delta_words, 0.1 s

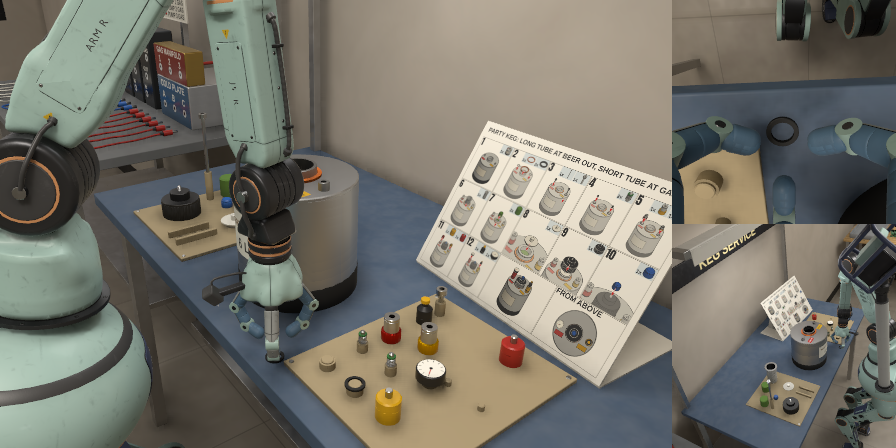R -88 536 707, 0 100 1, -7 -1 100, 39, tips 0 -27 133, 24 14 133, -24 14 132. Base. Camera 556, 0 43 90, 100 -1 0

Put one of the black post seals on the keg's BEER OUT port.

R down 11 near 1t500501500i499499500m499500500
